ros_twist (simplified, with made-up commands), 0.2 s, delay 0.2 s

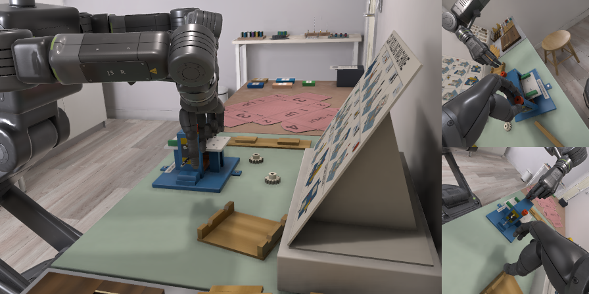R 585 -258 123, 0 0 -100, -25 97 0, 65, tips 15 7 124, 24 87 125, 6 86 125, -10 40 66, -21 39 59. L 507 -14 135, 1 0 -100, -14 99 0, 7, tips 14 -35 123, 24 -63 127, 5 -51 122, -10 -43 56, -22 -42 51. Base. Camera 845 -948 402, -28 90 -34, 96 27 -5

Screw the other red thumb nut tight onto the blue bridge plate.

right_twist: {linear: {x: 0.001, y: -0.003, z: -0.001}, angular: {x: 0.00, y: 0.00, z: 0.00}}
right_gripper: {position: 0.065}
right_thumb: {thumb_x: 0.000, thumb_y: 0.000, thumb_z: 0.000}
right_index: {index_x: 0.000, index_y: 0.000, index_z: 0.000}
right_middle: {middle_x: 0.000, middle_y: 0.000, middle_z: 0.000}
right_ring: {ring_x: 0.000, ring_y: 0.000, ring_z: 0.000}
right_little: {little_x: 0.000, little_y: 0.000, little_z: 0.000}
left_twist: {linear: {x: 0.001, y: -0.005, z: 0.004}, angular: {x: -0.03, y: 0.01, z: -0.70}}
left_gripper: {position: 0.000}
left_thumb: {thumb_x: 0.026, thumb_y: -0.007, thumb_z: -0.001}
left_index: {index_x: 0.002, index_y: -0.006, index_z: 0.006}
left_middle: {middle_x: -0.004, middle_y: 0.029, middle_z: -0.011}
left_ring: {ring_x: 0.000, ring_y: 0.000, ring_z: 0.000}
left_little: {little_x: 0.000, little_y: 0.000, little_z: 0.000}
cmd_vel: {linear: {x: 0.001, y: -0.001}, angular: {z: -0.01}}
